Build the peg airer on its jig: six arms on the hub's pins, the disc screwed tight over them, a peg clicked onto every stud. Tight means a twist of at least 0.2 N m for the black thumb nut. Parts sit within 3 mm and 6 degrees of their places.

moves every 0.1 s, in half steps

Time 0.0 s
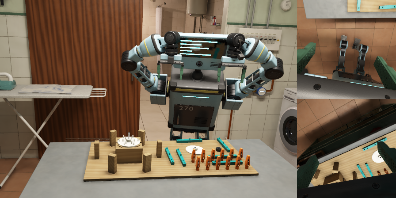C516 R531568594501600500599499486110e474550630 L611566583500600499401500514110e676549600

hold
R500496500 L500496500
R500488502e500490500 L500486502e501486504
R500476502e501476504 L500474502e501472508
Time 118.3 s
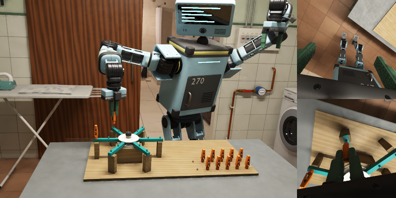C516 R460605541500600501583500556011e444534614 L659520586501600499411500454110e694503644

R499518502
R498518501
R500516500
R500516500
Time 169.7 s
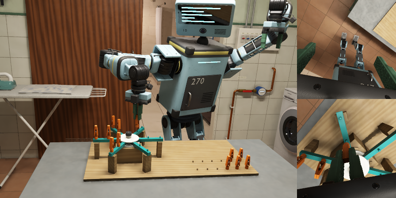C516 R489605531499600500591501458011e447544595 L659520586501600499411500454110e694503644

R501508502
R501514504
R501516504
R501518502
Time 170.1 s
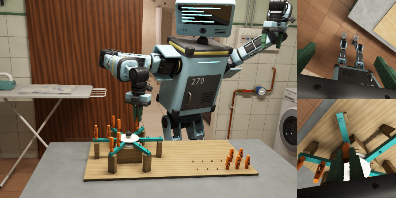C516 R489608532499600500591501458011e447544595 L659520586501600499411500454110e694503644

R500518500
R502514499
R500514500
R500518500
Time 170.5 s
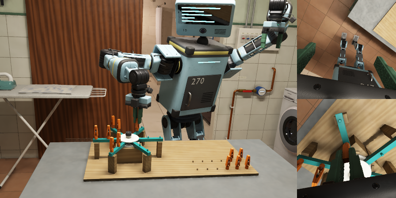C516 R489610532499600500591501458011e447544595 L659520586500600499411500454110e694503644

R500520500
R500522500
hold
R500514500
R500504500
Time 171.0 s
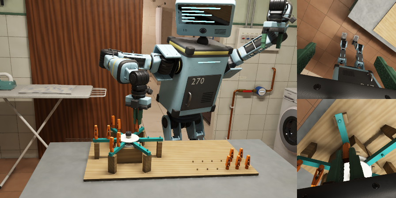C516 R489611532499600500591501457011e447544595 L659520586500600499411500454110e694503644

R500496500
R500494500
hold
hold
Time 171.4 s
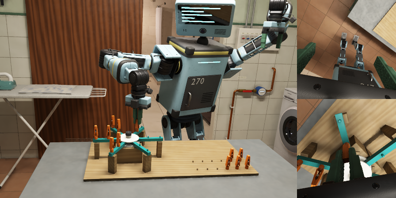C516 R489610532499600501591501458011e447544595 L659520586501600499411500454110e694503644

hold
hold
R500502500
R500504500500500500516
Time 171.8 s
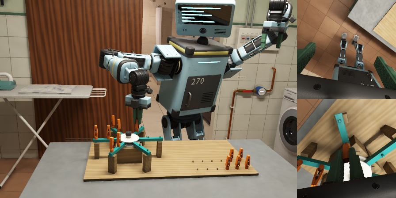C516 R489611532500600500591501458011e447544595 L659520586501600499411500454110e694503644

R500504500
hold
hold
hold
hold
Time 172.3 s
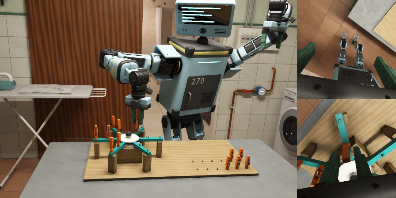C516 R489611532499600500591501458027e447544595 L659520586501600499411500454110e694503644

R500488500
R500474500
R500466500
R502466499
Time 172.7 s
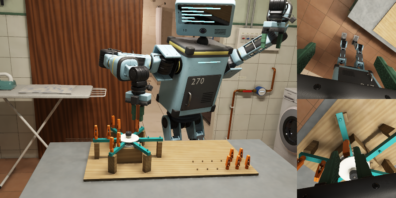C516 R489605532500600500591501458027e447543595 L659520586501600499411500454110e694503644

R512474497500502500500
R524480489500506500500
R547490481500514500500
R567498471500522500500
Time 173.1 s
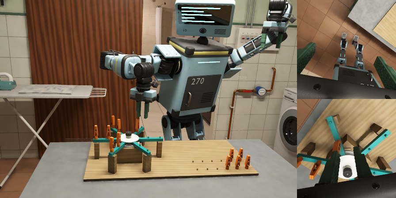C516 R497602529500600500587500451027e449545591 L659520586501600499411500454110e694503644

R586508464500526500500
R595514461500528500500
R599518460500530500500
R599520458500530500500
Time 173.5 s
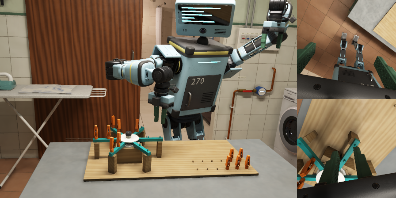C516 R520605519499600501573501431027e462557569 L659520586501600499411500454110e694503644

R599522458500530500500e572536422
R601526460500530500500
R599528460498530499500
R599532460498530499500
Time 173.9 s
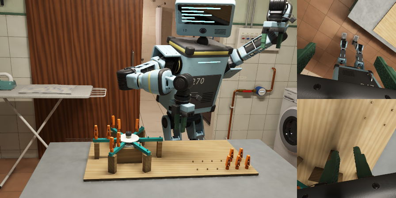C516 R539611511500600501557501418027e475562557 L659520586501600499411500454110e694503644

R599530460500530500500
R599530460500530500500
R600532458498530501500
R599530458498530499500
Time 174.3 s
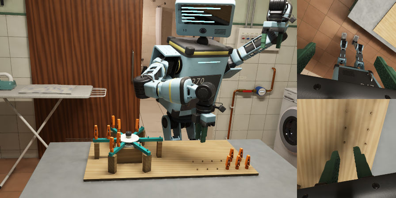C516 R561618502499600501537501407027e496569547 L659520586501600499411500454110e694503644

R599528460499530498500
R597528461500530500500
R589526463498526501500
R576522467498522499500
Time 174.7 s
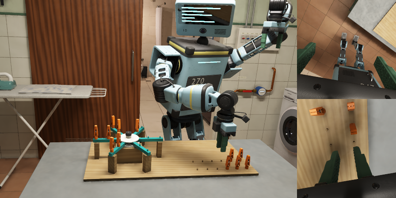C516 R581623494499600501517501401027e519571542 L659520586501600499411500454110e694503644

R554518477498516499500
R531514485498510499500
R512508492
hold
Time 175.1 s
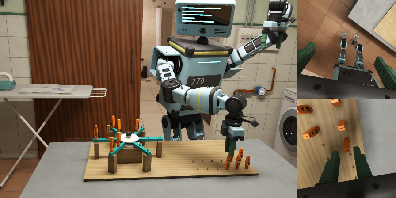C516 R587626491500600500510500401027e530571542 L659520586501600499411500454110e694503644

R500500500500500500500
hold
hold
R499514498
R499528498
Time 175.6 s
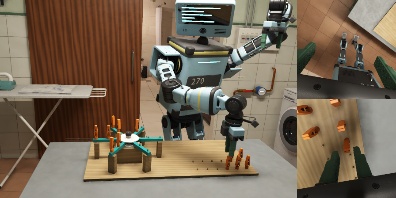C516 R587628491500600501510501401027e530572542 L659520586501600499411500454110e694503644

R500534500
R500528500
R500522500
R500516500
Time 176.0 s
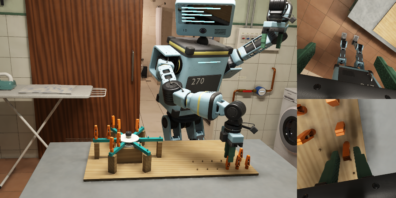C516 R587633491500600500510501401027e531574543 L659520586501600499411500454110e694503644

hold
hold
R500500500500502500473
hold
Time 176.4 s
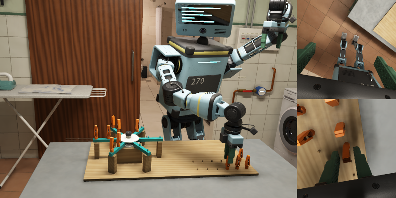C516 R587634491500600500510501400021e531575543 L659520586501600499411500454110e694503644

R500500500500500500500
hold
hold
hold
R500482500
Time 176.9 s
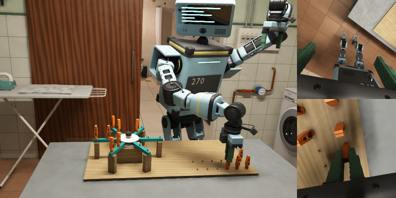C516 R587634491500600500510501400011e531575543 L659520586501600499411500454110e694503644

R498466501
R491460505500496500500
R477464513500492500500
R455464525500486500500
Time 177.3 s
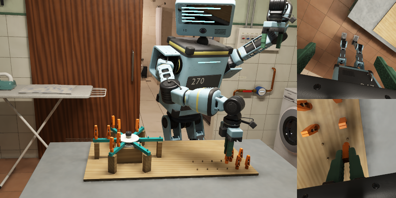C516 R585626492500600500513500401011e526572542 L659520586500600499411500454110e694503644

R433466535500480500500
R417470546502474499500
R410474550502470499500
R405476553502470501500
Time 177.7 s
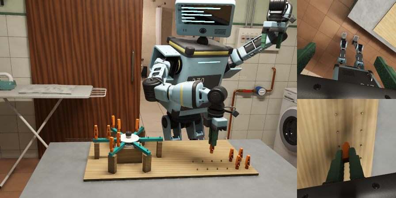C516 R568619501500600500531500405011e505570544 L659520586500600499411500454110e694503644

R405476553502470501500
R403478554502470501500
R403478554502468499500
R403480554500468500500
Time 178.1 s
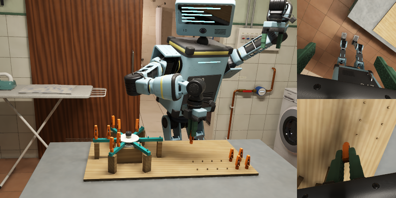C516 R545614514500600500554500416011e477564556 L659520586500600499411500454110e694503644

R405482553501470502500
R407482553502470501500
R407484553502468501500
R407484553502468499500
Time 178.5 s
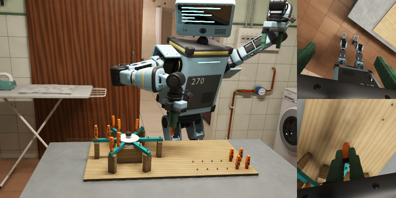C516 R527610524499600500570500428011e464558567 L659520586500600499411500454110e694503644

R405484553502470499500
R405486553500470500500
R408488550500470500500
R415488546502474501500e460454590
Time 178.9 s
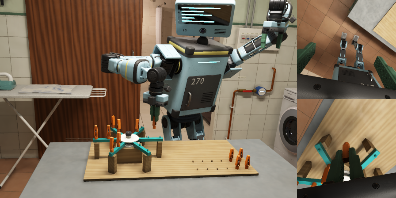C516 R507607536500600500584500446011e450546588 L659520586500600499411500454110e694503644

R426490541502476501500e470464581
R448492529500482500500e483476559
R467494517500490500500
R486498508
